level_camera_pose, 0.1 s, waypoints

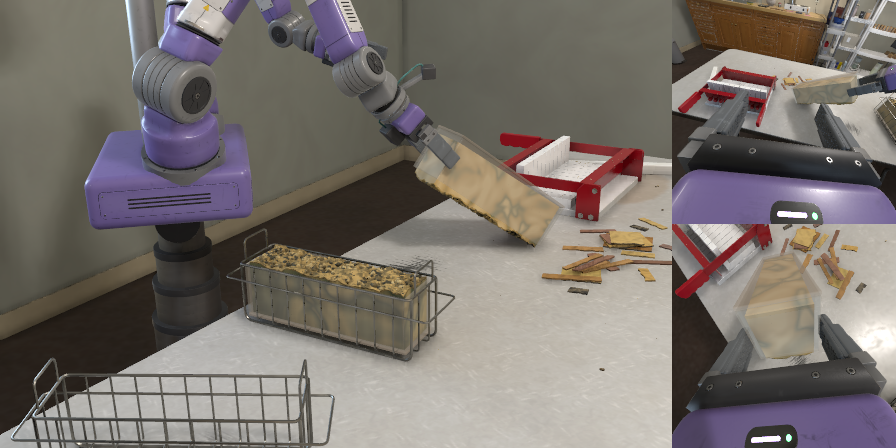R 171 416 1471, 63 73 25, 37 0 -93, 90. L 68 299 1850, 85 25 -46, -49 6 -87, 94. Camera 629, -1 35 94, 100 4 0
R543604618563573525537500407090 L517575713585525454451506413094

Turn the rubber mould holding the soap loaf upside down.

R533619613569567528538500408080 L517575713585525453450506414094
